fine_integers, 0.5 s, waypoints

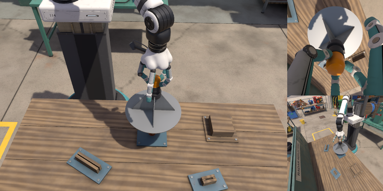R 545 416 357, 0 0 -100, -5 100 0, 32, tips 0 -23 146, 89 -29 145, 15 20 146, -14 20 146, -90 -29 145. Base. Camera 1183 374 976, -67 0 -74, -1 100 1
54487,41636,35717,-764,31400,-17,3202,0,-2282,14570,8890,-2896,14514,1476,1985,14590,-1397,2011,14567,-8966,-2903,14509,0,0,0

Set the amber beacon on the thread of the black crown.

54436,41597,35572,15245,27476,-91,1667,0,-477,13574,8931,-2915,14516,261,486,13677,-230,449,13571,-8981,-2920,14501,3,0,-1
